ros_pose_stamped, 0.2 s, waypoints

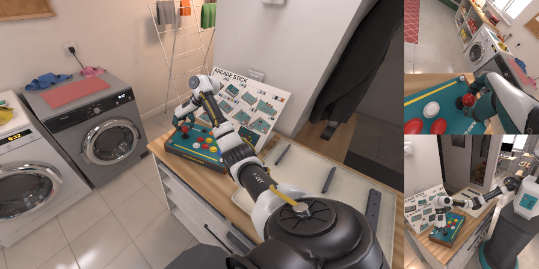R 564 -347 113, 0 0 -100, 53 85 0, 30, tips 15 23 125, 24 68 126, 7 67 126, -10 40 66, -21 39 59. Base. Head -38 42. Camera 73 -56 611, 57 -45 -69, -61 -79 2
pose: {position: {x: 0.5639, y: -0.3473, z: 0.1129}, orientation: {x: -0.277, y: -0.961, z: -0.001, w: 0.001}}
gripper: {position: 0.0298}
thumb: {thumb_x: 0.0150, thumb_y: 0.0227, thumb_z: 0.1248}
index: {index_x: 0.0239, index_y: 0.0677, index_z: 0.1257}
middle: {middle_x: 0.0067, middle_y: 0.0675, middle_z: 0.1259}
ring: {ring_x: -0.0098, ring_y: 0.0403, ring_z: 0.0661}
little: {little_x: -0.0210, little_y: 0.0393, little_z: 0.0595}
base: {forward: 0.0000, left: 0.0000, turn_left: 0.000}
head: {pan: -0.662, tilt: 0.733}

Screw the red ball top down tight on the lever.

pose: {position: {x: 0.5631, y: -0.3478, z: 0.1129}, orientation: {x: -0.474, y: -0.881, z: -0.001, w: 0.002}}
gripper: {position: 0.0135}
thumb: {thumb_x: 0.0160, thumb_y: 0.0349, thumb_z: 0.1218}
index: {index_x: 0.0228, index_y: 0.0644, index_z: 0.1241}
middle: {middle_x: 0.0057, middle_y: 0.0626, middle_z: 0.1234}
ring: {ring_x: -0.0098, ring_y: 0.0402, ring_z: 0.0631}
little: {little_x: -0.0210, little_y: 0.0393, little_z: 0.0575}
base: {forward: 0.0000, left: 0.0000, turn_left: 0.001}
